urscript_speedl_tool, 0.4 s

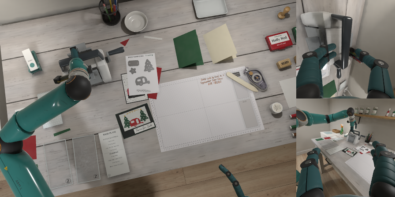R 195 862 -89, -83 7 55, 53 -18 83, 126, tips 0 -75 146, 12 74 147, -12 74 147. L -243 914 348, -21 74 64, -23 -67 71, 47, tips 0 33 145, 12 -32 147, -12 -32 147. Camera 1847, 0 98 22, 100 0 0

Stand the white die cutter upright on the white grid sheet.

speedl(in_tool([0.000, 0.000, 0.000, 0.00, 0.00, 0.00]), a=5) # right
rq_move(0) # right
set_thumb([0.000, 0.000, 0.000]) # right
set_index([0.000, 0.000, 0.000]) # right
set_middle([0.000, 0.000, 0.000]) # right
speedl(in_tool([0.000, -0.001, 0.077, 0.00, 0.00, 0.00]), a=5) # left
rq_move(190) # left
set_thumb([0.000, -0.014, 0.000]) # left
set_index([0.000, 0.013, 0.000]) # left
set_middle([0.000, 0.013, 0.000]) # left
